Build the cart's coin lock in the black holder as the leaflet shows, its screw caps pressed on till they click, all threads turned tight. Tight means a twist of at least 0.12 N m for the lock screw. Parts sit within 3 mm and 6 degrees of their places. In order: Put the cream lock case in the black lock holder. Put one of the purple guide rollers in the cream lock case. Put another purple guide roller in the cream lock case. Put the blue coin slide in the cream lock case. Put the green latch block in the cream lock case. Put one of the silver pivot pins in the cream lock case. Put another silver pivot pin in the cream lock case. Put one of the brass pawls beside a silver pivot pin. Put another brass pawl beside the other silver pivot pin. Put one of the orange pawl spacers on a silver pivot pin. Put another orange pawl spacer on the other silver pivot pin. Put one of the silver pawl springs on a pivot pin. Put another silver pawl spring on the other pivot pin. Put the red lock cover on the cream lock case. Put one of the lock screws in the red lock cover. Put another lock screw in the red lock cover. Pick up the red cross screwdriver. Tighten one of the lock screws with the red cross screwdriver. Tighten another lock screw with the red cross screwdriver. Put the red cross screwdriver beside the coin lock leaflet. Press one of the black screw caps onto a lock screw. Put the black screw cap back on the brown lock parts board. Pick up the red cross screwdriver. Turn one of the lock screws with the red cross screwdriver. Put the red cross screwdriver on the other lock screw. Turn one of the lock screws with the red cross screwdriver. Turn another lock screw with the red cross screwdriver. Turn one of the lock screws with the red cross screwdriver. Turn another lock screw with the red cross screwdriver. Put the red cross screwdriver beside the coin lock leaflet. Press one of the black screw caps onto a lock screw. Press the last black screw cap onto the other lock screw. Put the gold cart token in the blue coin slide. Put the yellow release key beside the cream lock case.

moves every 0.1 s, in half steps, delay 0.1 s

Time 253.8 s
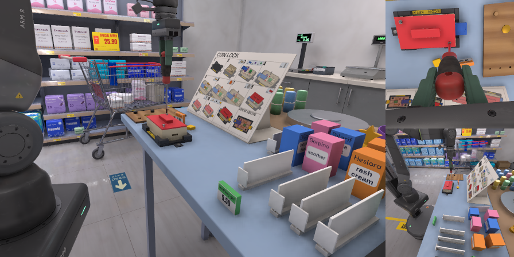C519 R476514436500600499430500572031e417438367

R501498496500380500500
R501500496500378500500
R501500496500378500500
R501498498500378500500
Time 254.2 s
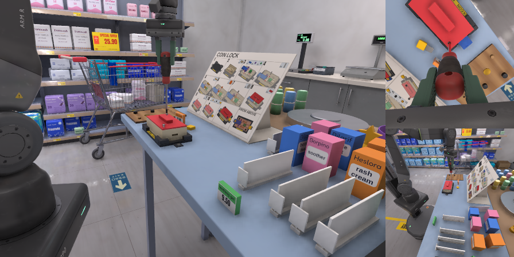C519 R476514435500600499400500491031e417438366

R501498498500378500500
R501500498500380500500
R501500498502380501500
R501498498502378501500
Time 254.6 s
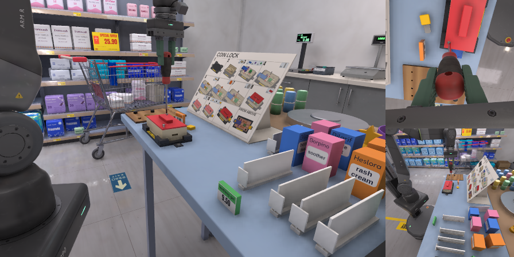C519 R477514435500600500444500417031e417438366

R501500498501388498500
R501506498501440498500
R501510498500502500500
R499508498500560500500
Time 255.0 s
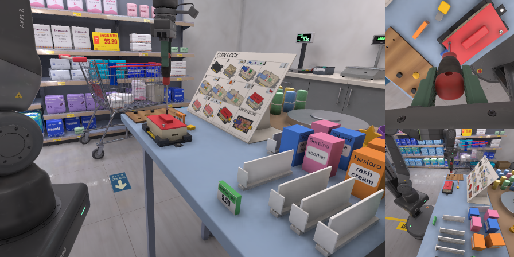C519 R477515435501600500486500401031e417438366

R499506498500598500500
R499506498500618500500
R499506498500622500500
R499506498500622500500
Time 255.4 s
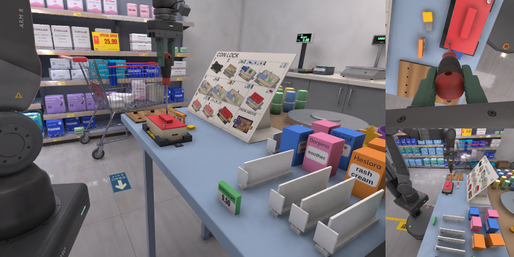C519 R477515435501600500420501440031e417438366

R499506498500622500500
R499506498499622502500
R498506499499622502500
R498506499500620500500
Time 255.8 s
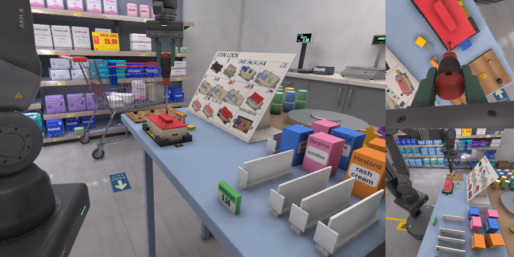C519 R476515435500600500403500523031e417438367

R498506499500620500500
R500506500499622502500
R500506500499622502500
R500506500500622500500
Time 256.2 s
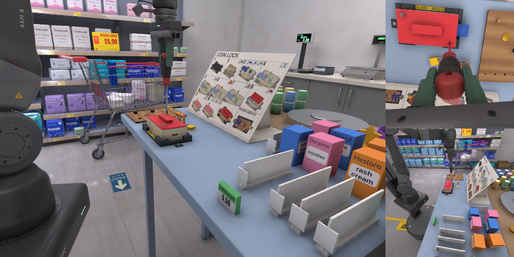C519 R476515436500600499455500589031e418439367

R501506498500622500500
R501506498500622500500
R501506498500622500500
R501508498500622500500
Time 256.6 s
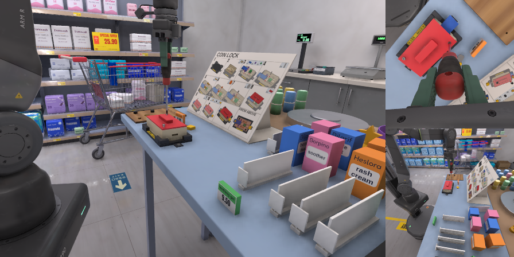C519 R476515436500600500541500591031e418439367

R501508498499622502500
R501508498499622502500
R501508498499622502500
R501508498500622500500
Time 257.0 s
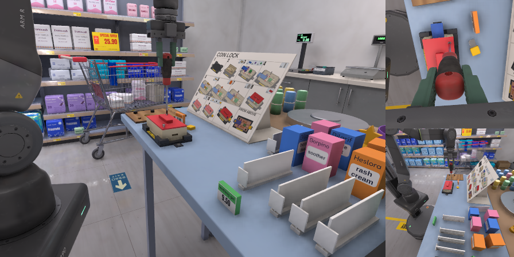C519 R477515436500600501596500527031e418439367

R501508496500614500500
R501508498500572500500
R501508498500528500500
hold
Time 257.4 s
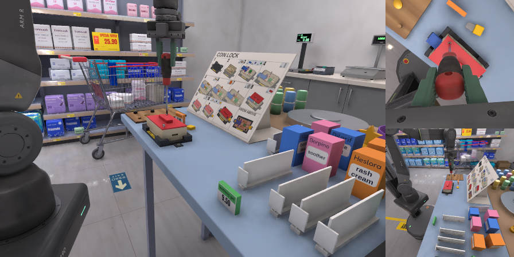C519 R477515436500600501597500474031e418439367

hold
R501496498500500500500
R501488498500488500500
R499488498500448500500
R499496498500404500500
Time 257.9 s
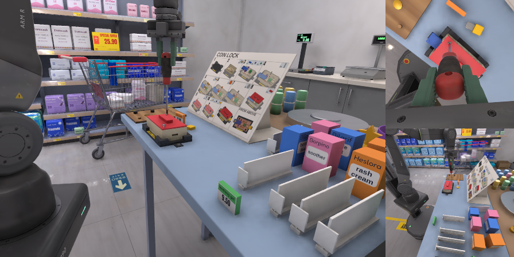C519 R477514436500600500598500482031e417439366

R498500499500384500500
R498500499500380500500
R497498497500378500500
R497498497500378500500
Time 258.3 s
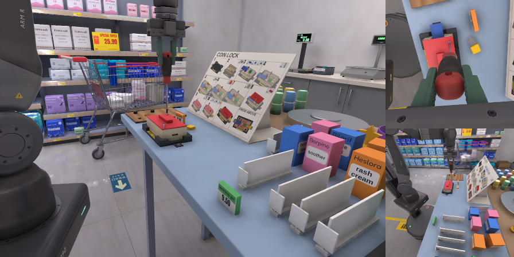C519 R477514436500600500579500561031e417438367

R499500498500380500500
R499500498499380502500
R499500496500378500500
R499498496500378500500
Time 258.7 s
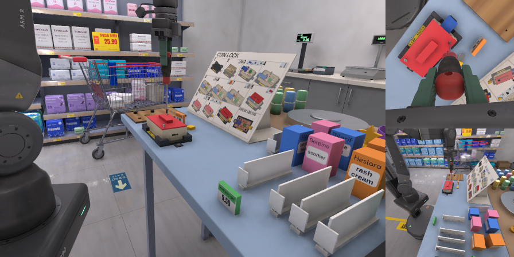C519 R476514436499600500502500600031e418439367

R499498496500378500500
R501498496500378500500
R501500496500380500500
R499500496500380500500
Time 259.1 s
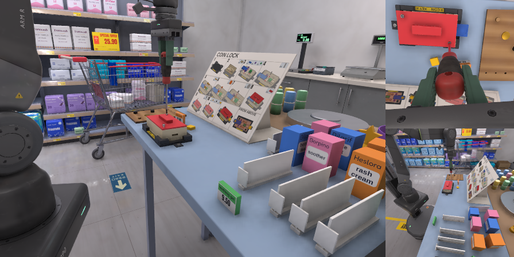C519 R477514435500600499423500564031e417438367

R499500498500378500500
R501498498501378498500
R503498497501378498500
R501498496500380500500
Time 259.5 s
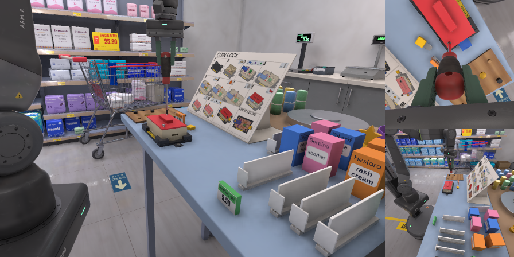C519 R477514435501600499402500480031e417438366

R501500498500380500500
R500500500500378500500
R501500498500378500500
R501500498500388500500
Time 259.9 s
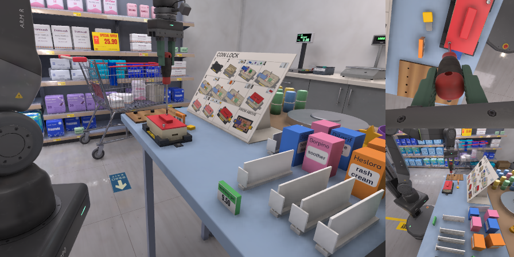C519 R477514435501600500454500411031e417438366

R501504498
R501508498500502500500
R499508498500558500500
R499506498500594500500
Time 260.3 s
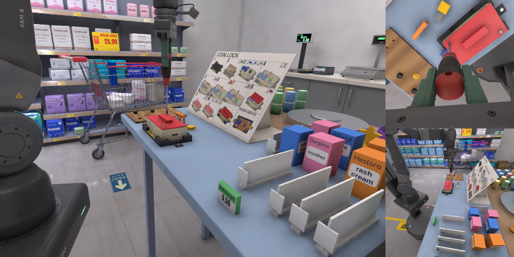C519 R477515435501600500481500402031e417438367

R499506498500610500500
R499506498500614500500
R499506498500614500500
R499506498500614500500
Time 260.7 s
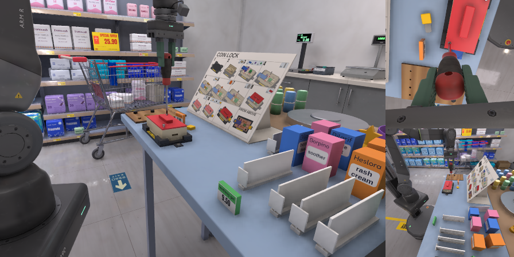C519 R477515435501600500417500444031e417438367

R499506498500614500500
R499506498500614500500
R498506499500614500500
R500506500500614500500
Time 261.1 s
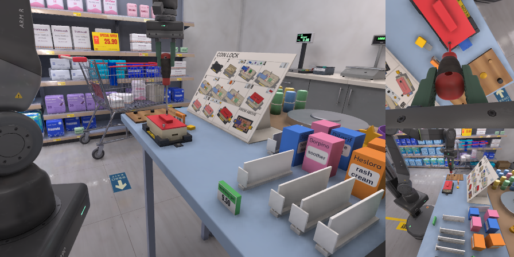C519 R476515435500600500403500523031e417438366

R500506500500614500500
R501506498500614500500
R501506498500614500500
R500506500500614500500
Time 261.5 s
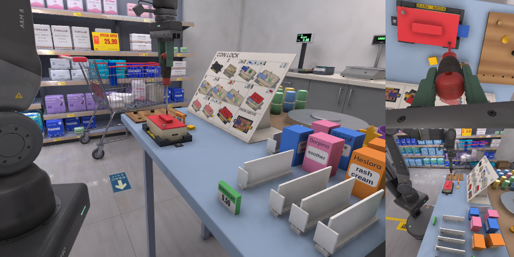C519 R476515436500600500450500587031e417438367

R500506500499616502500
R501506498499608502500
R501506498500570500500
R499506498500530500500
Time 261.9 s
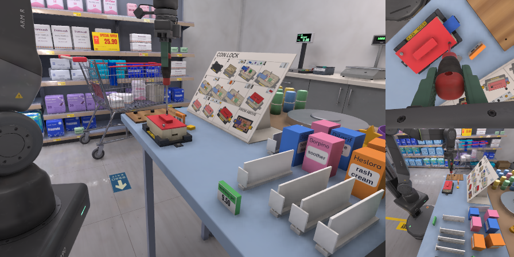C519 R477515436500600500523500597031e418439367

hold
hold
R501504498499494502500
R499504498499488502500
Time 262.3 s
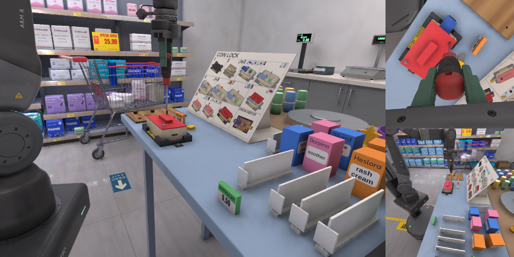C519 R476515436500600500528500596031e418439367

R499502498500490500500
R499498498
R499494498
R501488498500498500500
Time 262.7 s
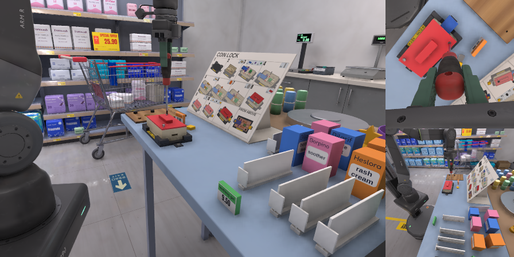C519 R476515436500600500522500597031e417439367

R499480498500490500500
R499472498500482500500
R499474496500472500500
R500480492500462500500
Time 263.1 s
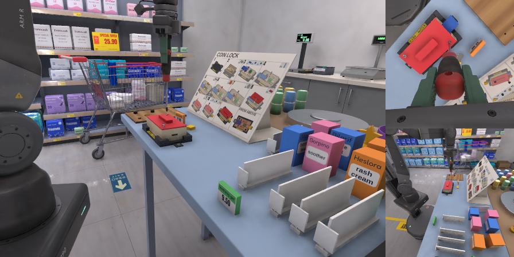C519 R476511436500600500513500599031e417438366

R502486486500454500500
R501490482500448500500
R502492478500436500500
R500494475500424500500
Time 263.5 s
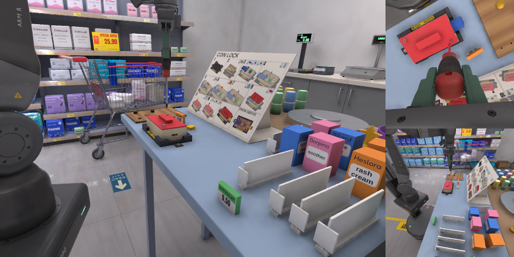C519 R477508433499600500477500597031e416438364

R501496471500410500500
R501498471500400500500
R501498471500394500500
R501498471500394500500
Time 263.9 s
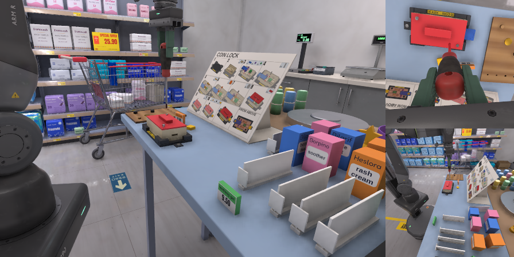C519 R477508428499600500421500561031e415437360

R501500471498394499500
R501500473501392498500
R501498473501392498500
R500498471500394500500
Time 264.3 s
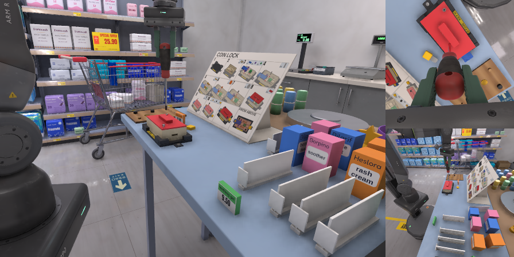C519 R477508422500600500401500487031e413437356

R501500473500394500500
R501498473500392500500
R501498471500392500500
R501498471500394500500
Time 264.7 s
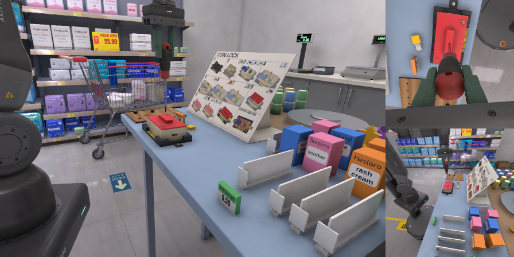C519 R478508416501600500440500420031e411436353

R501500471500398500500
R501500471500402500500
R501502473500416500500
R500506477501432498500
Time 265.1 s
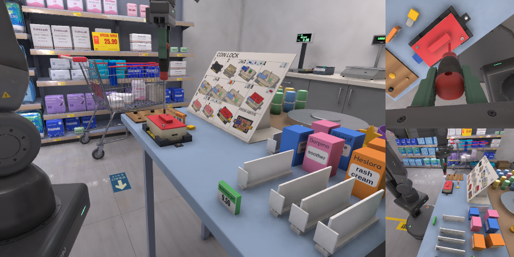C519 R478508411500600500509500400031e409436350

R500508484501446498500
R501510488500456500500
R500512492500462500500
R499514496500468500500
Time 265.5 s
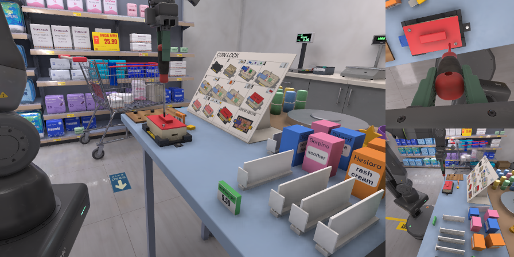C519 R478510408500600501545500411031e408436349

R499508498500482500500
R501502498500494500500
hold
hold
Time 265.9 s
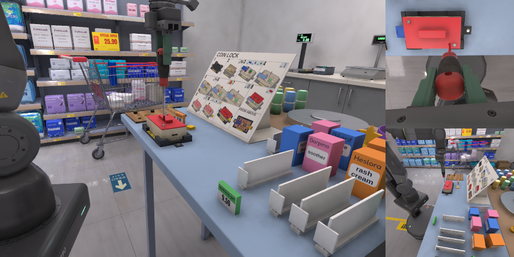C519 R478512407500600500556500417031e408436349

R500498500500500500500
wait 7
R500500500
hold
hold
R501500498
hold
R499500496
R496502484
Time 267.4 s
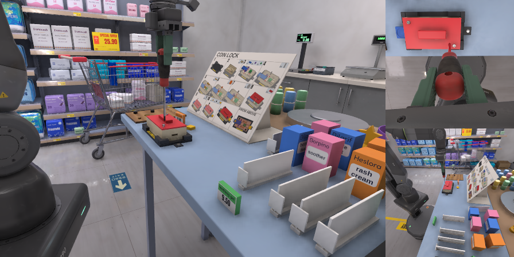C519 R478512407500600500556500417031e408436349

R495506474501500498500
R496510478
R498512491500508500500
R501510498500548500500
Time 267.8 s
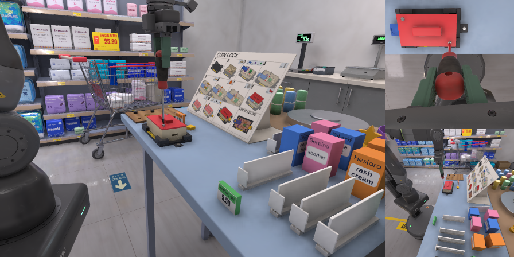C519 R478514404501600501554500416031e406436347

R500506500500594500500
R498504499500616500500
R501504498500620500500
R501504498499622502500
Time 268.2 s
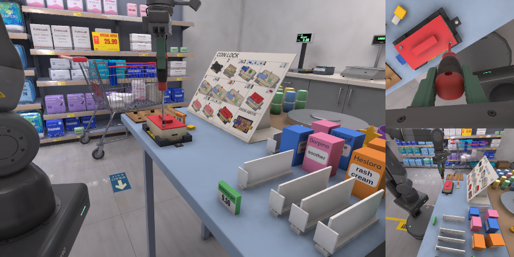C519 R478514403502600500481500402031e406436347

R501504498499622502500
R498504499500622500500
R498504499500622500500
R501504498499622502500
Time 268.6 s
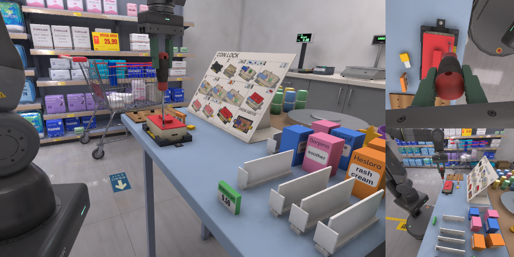C519 R478514403501600499412500453031e407436347

R501506498499622502500
R498506499499622502500
R498506499498622499500
R498506499499622502500
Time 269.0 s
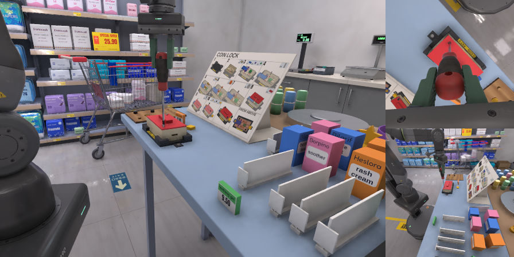C519 R477514403500600499408500539031e407436348

R501506498499622502500
R500506500499622502500
R498506499499622502500
R498506499500620500500
